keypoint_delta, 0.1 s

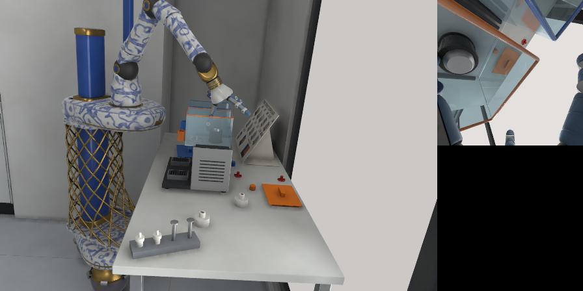R 94 331 1332, 57 82 1, 82 -57 5, 142, tips 0 -111 126, 95 55 129, -96 56 128. Base. Camera 1349, 3 32 95, 100 -9 0

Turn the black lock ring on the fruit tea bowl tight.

R506501515502500506501497497t500492491i501500500m501500501 B500500501
